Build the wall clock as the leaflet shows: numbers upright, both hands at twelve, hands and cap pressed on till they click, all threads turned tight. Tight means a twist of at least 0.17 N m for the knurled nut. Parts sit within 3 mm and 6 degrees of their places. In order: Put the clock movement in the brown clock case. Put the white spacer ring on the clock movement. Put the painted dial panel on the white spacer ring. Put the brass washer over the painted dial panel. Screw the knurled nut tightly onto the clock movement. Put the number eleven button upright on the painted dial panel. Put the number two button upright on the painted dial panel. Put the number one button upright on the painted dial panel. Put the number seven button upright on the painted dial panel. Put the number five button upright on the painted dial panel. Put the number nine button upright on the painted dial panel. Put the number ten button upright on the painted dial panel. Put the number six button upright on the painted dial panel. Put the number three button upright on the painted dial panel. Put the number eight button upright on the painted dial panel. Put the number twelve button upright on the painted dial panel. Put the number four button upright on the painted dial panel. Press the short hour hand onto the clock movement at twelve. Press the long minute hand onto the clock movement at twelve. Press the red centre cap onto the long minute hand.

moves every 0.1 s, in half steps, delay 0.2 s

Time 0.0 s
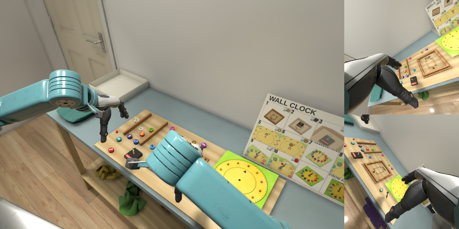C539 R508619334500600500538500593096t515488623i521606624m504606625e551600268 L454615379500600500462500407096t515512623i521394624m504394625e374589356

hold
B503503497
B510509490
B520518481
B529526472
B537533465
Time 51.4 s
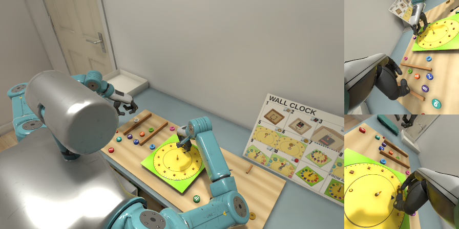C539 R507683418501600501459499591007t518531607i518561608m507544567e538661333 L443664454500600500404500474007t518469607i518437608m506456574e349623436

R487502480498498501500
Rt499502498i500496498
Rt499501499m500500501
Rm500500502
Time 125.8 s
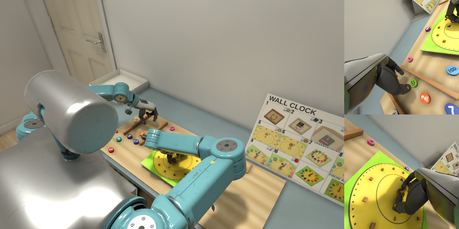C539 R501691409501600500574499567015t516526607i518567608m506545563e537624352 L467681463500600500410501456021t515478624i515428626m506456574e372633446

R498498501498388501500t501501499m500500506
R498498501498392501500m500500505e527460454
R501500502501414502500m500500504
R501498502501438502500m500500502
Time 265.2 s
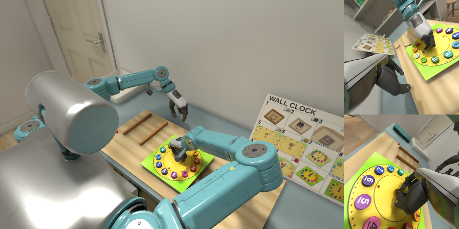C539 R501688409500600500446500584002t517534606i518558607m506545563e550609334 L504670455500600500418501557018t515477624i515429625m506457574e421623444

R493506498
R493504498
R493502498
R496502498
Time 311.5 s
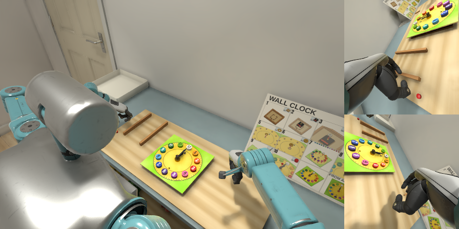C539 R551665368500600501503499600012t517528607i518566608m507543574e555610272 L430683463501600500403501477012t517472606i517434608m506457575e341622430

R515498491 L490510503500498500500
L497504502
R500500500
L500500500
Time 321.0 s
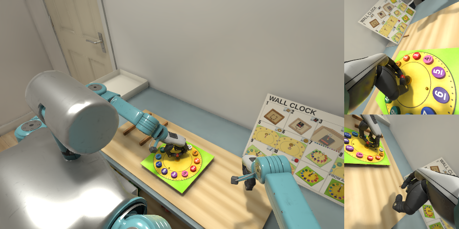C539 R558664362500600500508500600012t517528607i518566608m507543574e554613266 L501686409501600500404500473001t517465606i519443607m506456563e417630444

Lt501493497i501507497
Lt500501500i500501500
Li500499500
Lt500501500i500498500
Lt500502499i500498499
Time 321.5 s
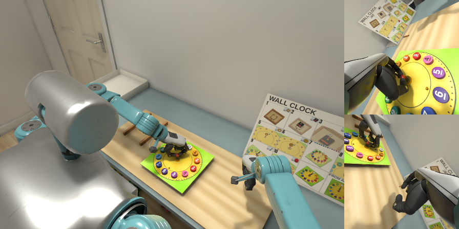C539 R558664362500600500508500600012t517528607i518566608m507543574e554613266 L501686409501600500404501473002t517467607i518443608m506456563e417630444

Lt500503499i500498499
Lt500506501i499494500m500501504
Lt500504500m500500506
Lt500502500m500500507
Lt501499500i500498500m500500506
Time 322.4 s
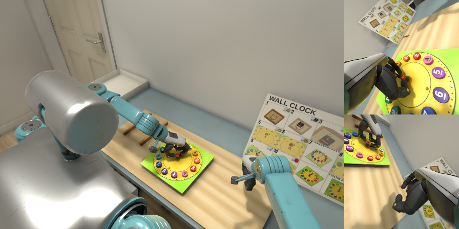C539 R558664362500600500508500600012t517528607i518566608m507543574e554613266 L501685409500600500404500473011t517472606i518434608m506457573e417630444

hold
L500492500
L498482501
L489470509
L478464517
L462462532
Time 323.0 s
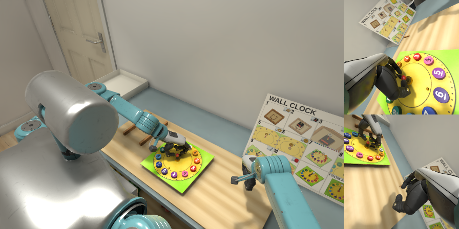C539 R558664362500600500508500600012t517528607i518566608m507543574e554613266 L501684409500600500404500473011t517472606i518434608m506457574e417629445

L444462546
L427464559e405472518
L414468569e386472512
L408472574
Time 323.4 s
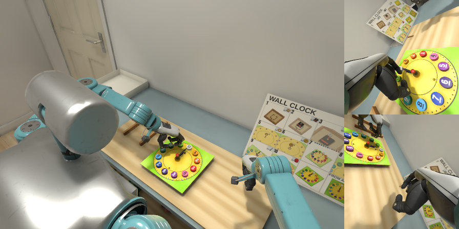C539 R558664362500600500508500600012t517528607i518566608m507543574e554613266 L493676415501600500404501473011t517472606i518434608m506457574e406624448

L406474575
L406478575
L408480574
L406482575
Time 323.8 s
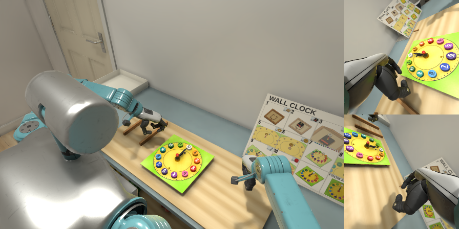C539 R558664362500600500508500600012t517528607i518566608m507543574e554613266 L474669431501600500404501473011t517472606i518434608m506457574e380620448

L408484574
L421488564
L438492551
L458496535
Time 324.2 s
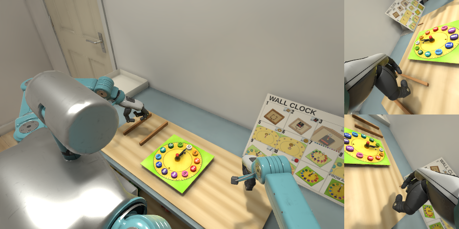C539 R558664362500600500508500600012t517528607i518566608m507543574e554613266 L454665446501600500404501473011t517472606i518434608m506457574e357620441

L473498521
L487498510
L496500505500502500500
L501500502
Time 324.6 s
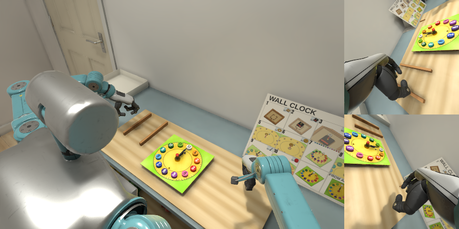C539 R558664362500600500508500600012t517528607i518566608m507543574e554613266 L444664454501600500404501473011t517472606i518434608m506457574e349620436

hold
hold
hold
hold
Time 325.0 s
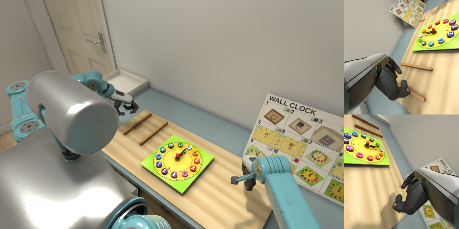C539 R558664362500600500508500600012t517528607i518566608m507543574e554613266 L443664455501600500403501474011t517472606i518434608m506457574e349620436

hold
hold
hold
hold
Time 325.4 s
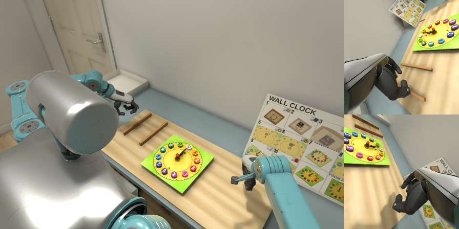C539 R558664362500600500508500600012t517528607i518566608m507543574e554613266 L443664455501600500403501474011t517472606i518434608m506457574e349620436

hold
hold
hold
hold
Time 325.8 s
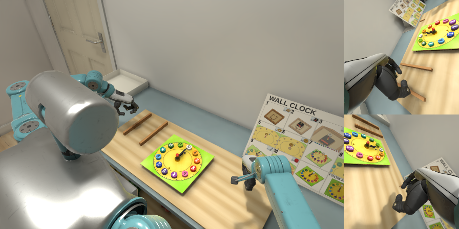C539 R558664362500600500508500600012t517528607i518566608m507543574e554613266 L443664455501600500403501474011t517472606i518434608m506457574e349620436

done
